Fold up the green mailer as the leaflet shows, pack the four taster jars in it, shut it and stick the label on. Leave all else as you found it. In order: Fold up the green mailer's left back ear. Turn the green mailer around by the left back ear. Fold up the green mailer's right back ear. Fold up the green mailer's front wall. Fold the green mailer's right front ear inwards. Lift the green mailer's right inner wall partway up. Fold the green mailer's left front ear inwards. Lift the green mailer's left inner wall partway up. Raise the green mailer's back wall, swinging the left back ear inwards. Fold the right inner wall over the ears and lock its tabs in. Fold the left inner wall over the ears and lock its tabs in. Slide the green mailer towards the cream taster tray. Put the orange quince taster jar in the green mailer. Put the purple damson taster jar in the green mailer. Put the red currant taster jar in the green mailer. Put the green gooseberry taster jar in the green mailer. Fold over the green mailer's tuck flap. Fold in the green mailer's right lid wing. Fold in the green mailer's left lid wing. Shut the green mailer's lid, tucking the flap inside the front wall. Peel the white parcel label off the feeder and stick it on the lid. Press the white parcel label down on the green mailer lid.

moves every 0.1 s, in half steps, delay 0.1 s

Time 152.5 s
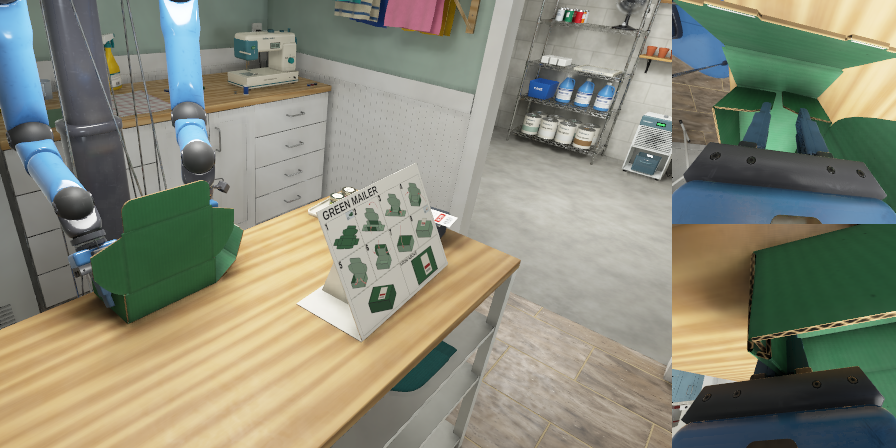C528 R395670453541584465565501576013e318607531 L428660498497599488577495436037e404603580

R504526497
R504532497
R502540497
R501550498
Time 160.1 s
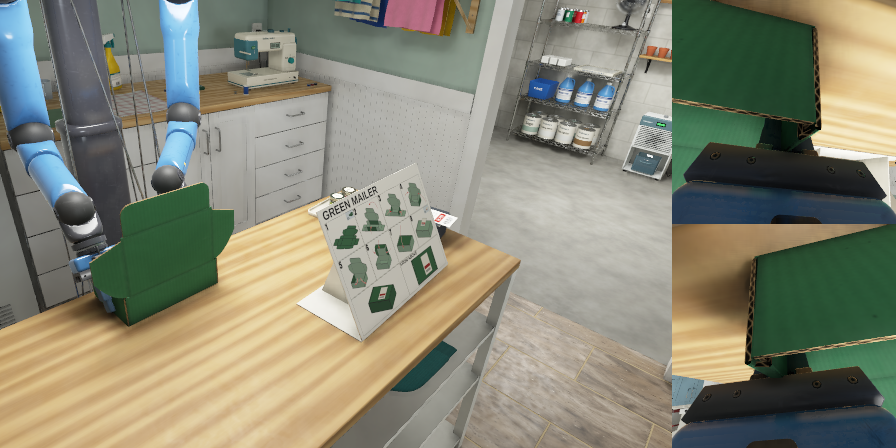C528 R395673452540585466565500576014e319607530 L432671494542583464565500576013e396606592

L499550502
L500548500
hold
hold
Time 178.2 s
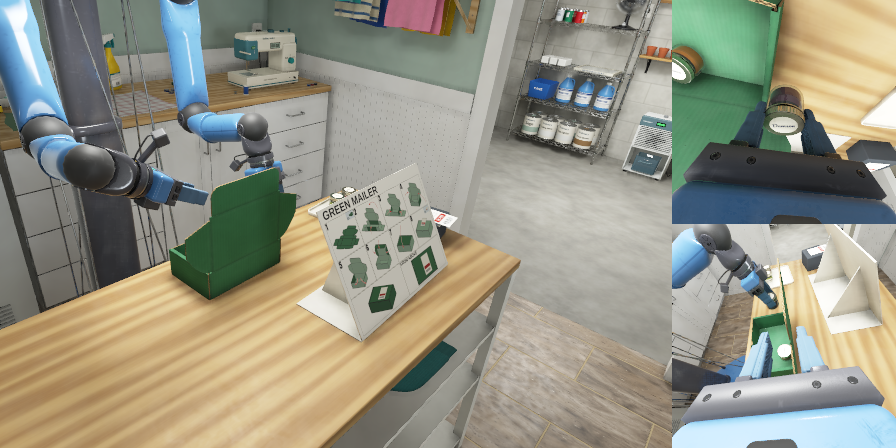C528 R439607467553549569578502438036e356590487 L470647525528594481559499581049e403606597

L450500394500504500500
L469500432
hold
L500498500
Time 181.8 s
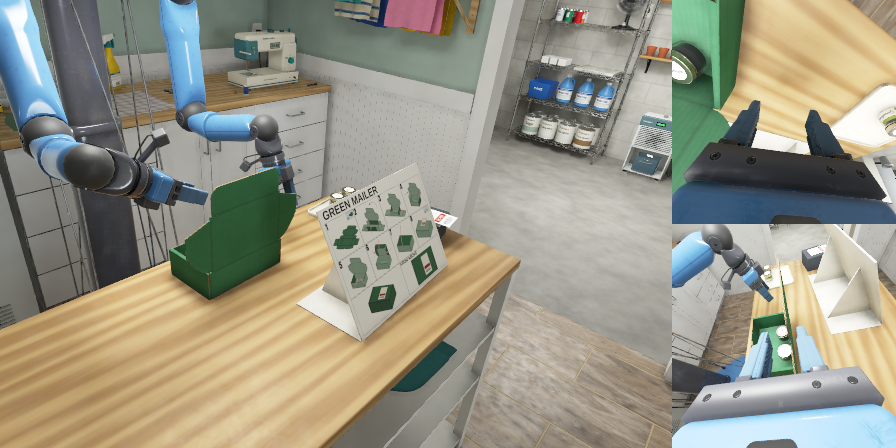C528 R439606467554549569578502438036e356590487 L480652547530594485540501592064e400607603

L575506604502468501500
L575506604502468501500
L575506604503468499500
L575504604503468499500
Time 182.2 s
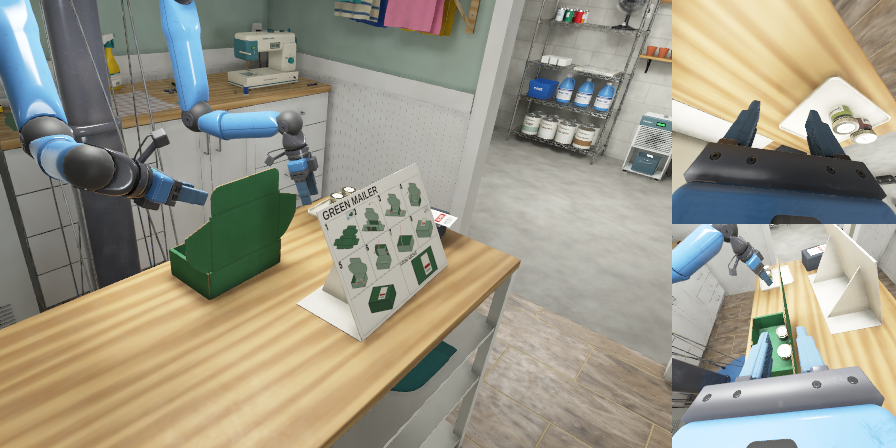C528 R439607467554549569578502438036e356590487 L496653570531595494517501598064e404607603

L575504604501468498500
L575504604501466498500
L575506604502466497500
L576504605502468497500
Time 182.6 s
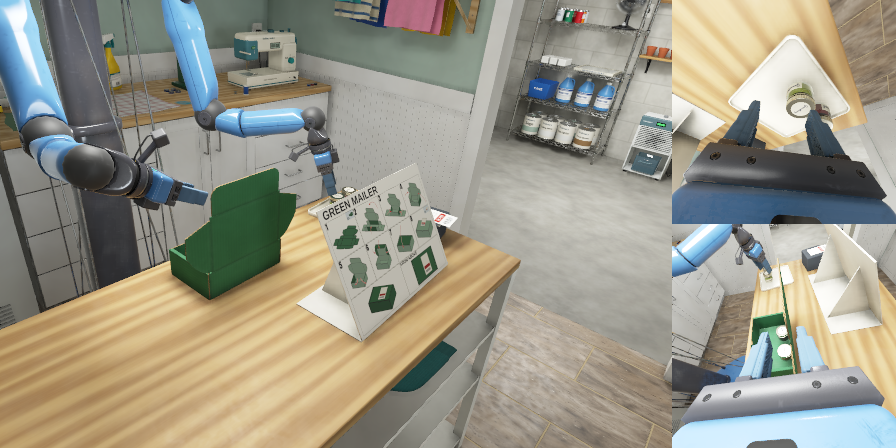C528 R439607467554549569578502438036e356590487 L512654593532595502493501600064e415605604

L570504596502470497500
L544502561502482497500
L514500519501494498500
hold
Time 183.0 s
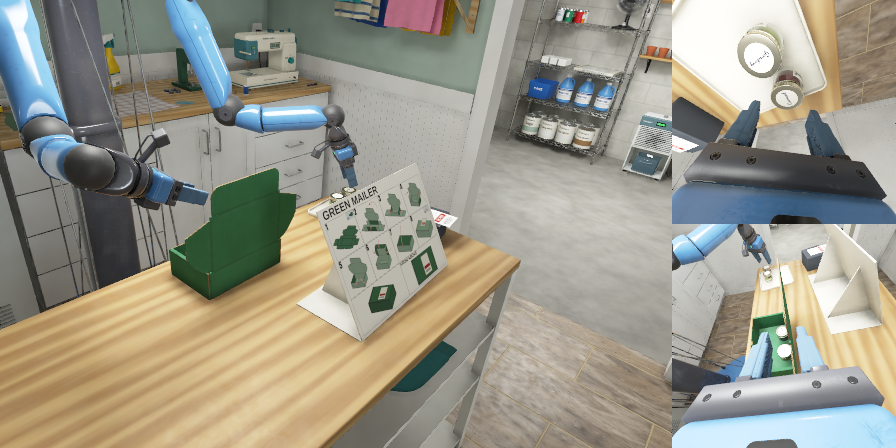C528 R439607467553549569578502438036e356590487 L526655612533594509473500596064e427601607

hold
hold
hold
L502542501
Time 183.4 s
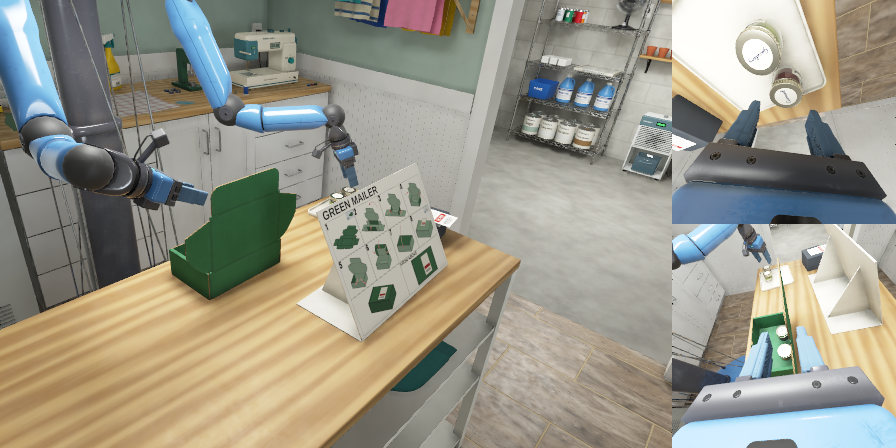C528 R439607467554549569578502438036e356590487 L526655612533594509473500596064e427601607

L503578499
L501566498
L500534500500500500474
L498514499
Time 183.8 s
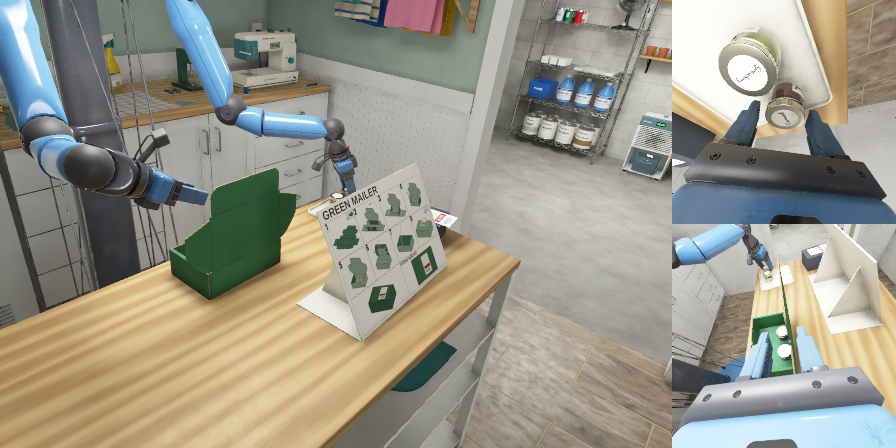C528 R439607467553549569578502438036e356590487 L526667612533594509473500596064e428601607

hold
hold
hold
hold
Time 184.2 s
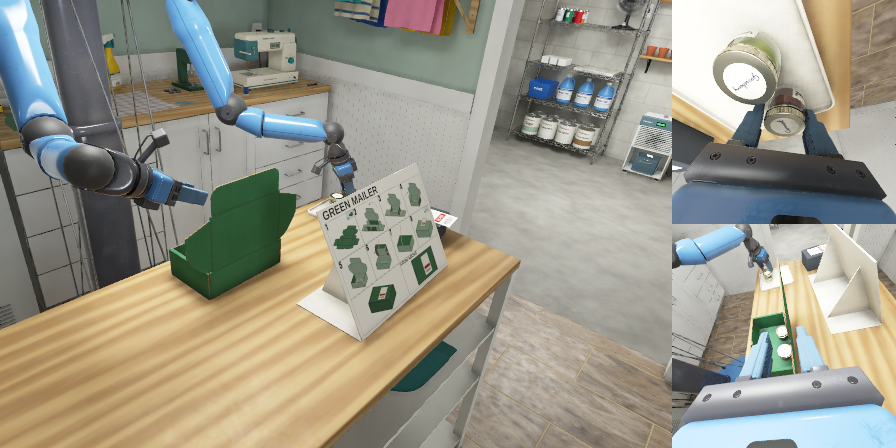C528 R439607467554549569578502438036e356590487 L526669611533594509473500596050e428601607

L499492502
L500448500
L495404493500502500500
L471404465500510500500
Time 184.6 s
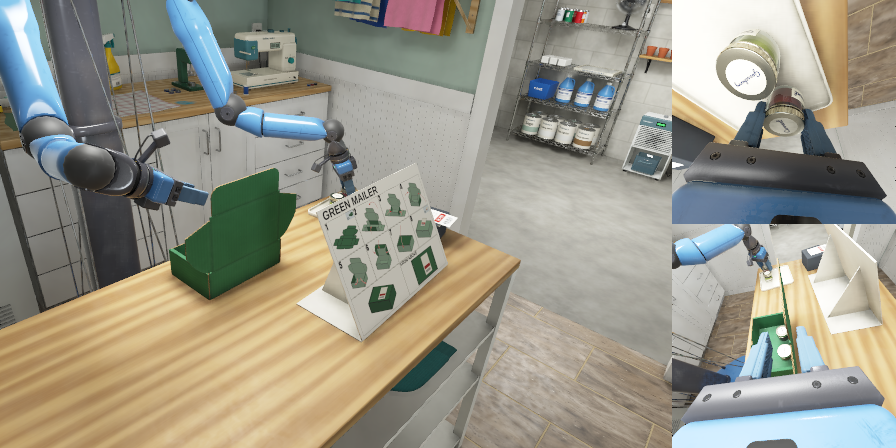C528 R439607467553549569578502438036e356590487 L526664611533594509473500596049e427601607

L447428436499520502500
L432460416501526503500
L427484406501530503500
L423496404498530503500
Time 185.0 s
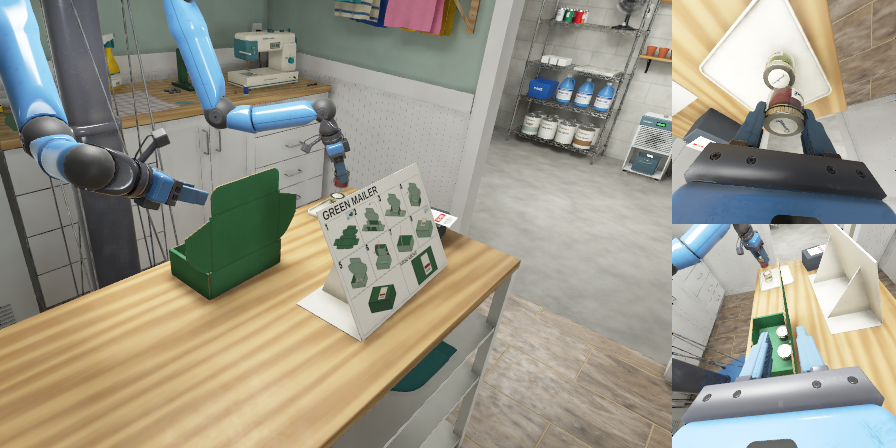C528 R439607467553549569578502438036e356590487 L516648599533594505485500599049e418604605

L423498404498530503500
L423498404499530502500
L421496403498530499500
L421496403498532499500
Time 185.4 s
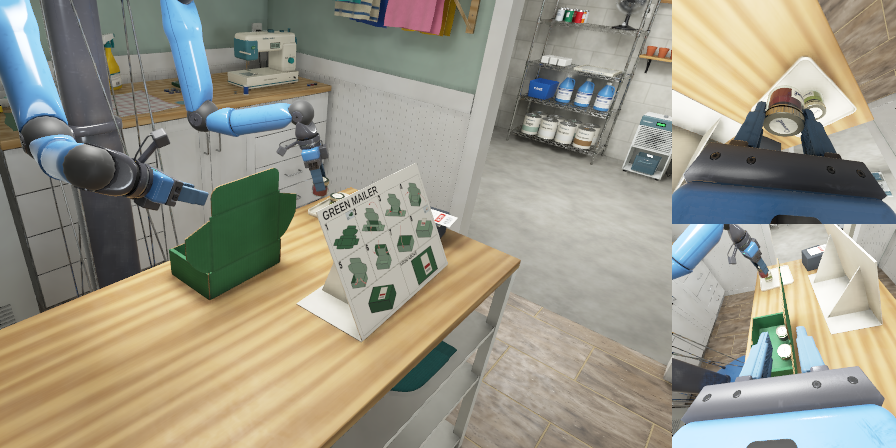C528 R439607467553549569578502438036e356590487 L500648578532595498508500600049e406606603

L421496403498532499500
L421496403498530499500
L421496403498530499500
L423496404498530499500
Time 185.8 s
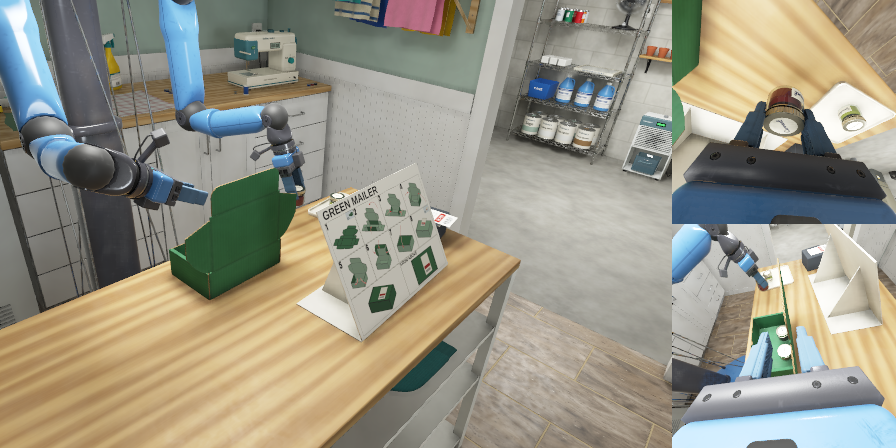C528 R439607467553549569578502438036e356590487 L483647557531594490530500595049e398607605

L420498405498530499500
L420498405498524499500
L421496403497518501500
L421498403499514502500
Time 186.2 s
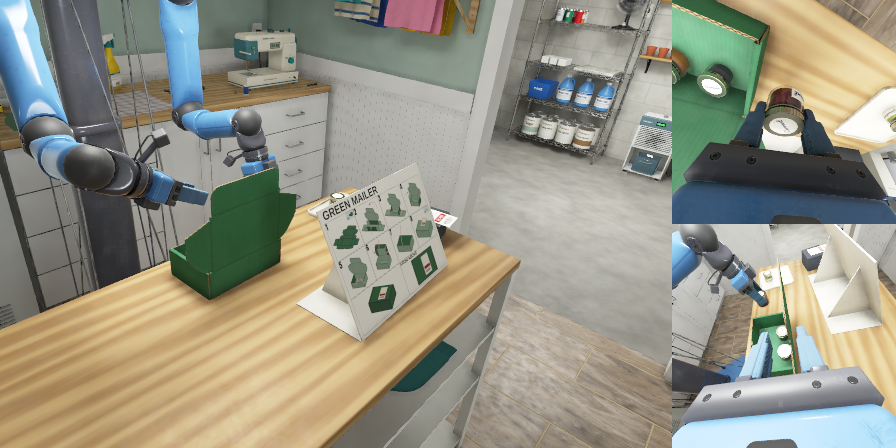C528 R439607467553549569578502438036e356590487 L466647536530594484549500587049e396607605

L420500405500512500500
L422498406500510500500
L422498406499510502500
L420500405499510502500
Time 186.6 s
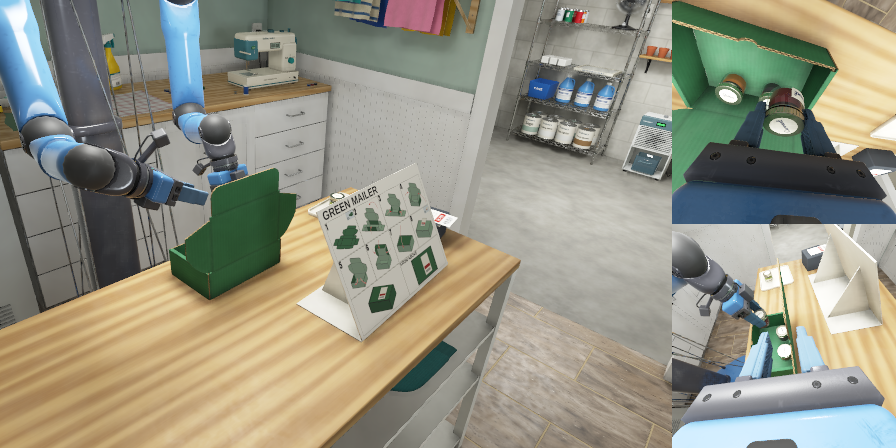C528 R439607467553549569578502438036e356590487 L449647515529594481557499582049e399607598

L426500410497510501500
L453498444
L483498481
hold
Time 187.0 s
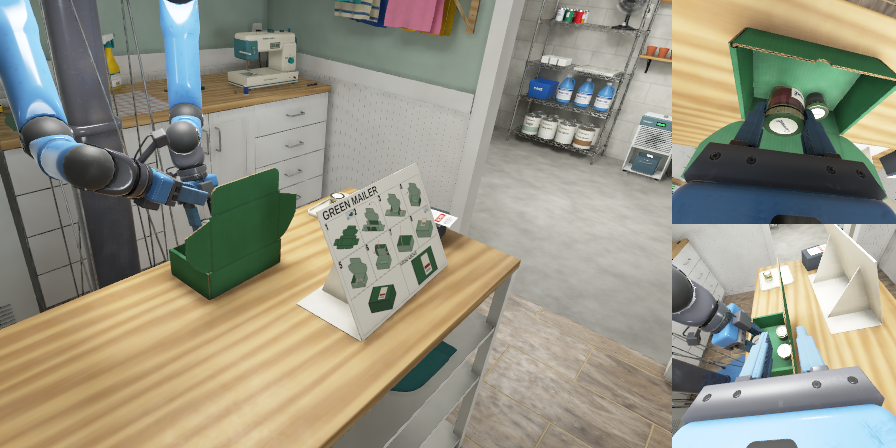C528 R439607467554549569578502438036e356590487 L435647498527594479562500579049e399605587

hold
hold
hold
L498536499
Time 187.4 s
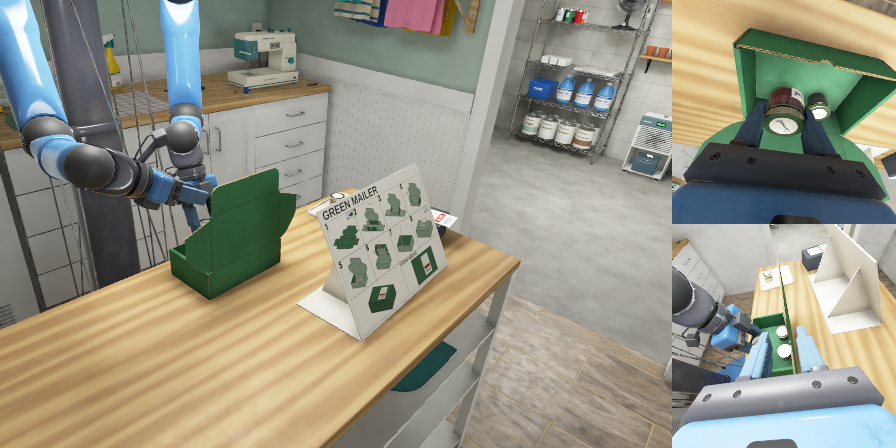C528 R439607467553549569578502438036e356590487 L435647498527594478562501579049e399605587

L498572499
L499586502
L498580503500502500500
L498558503
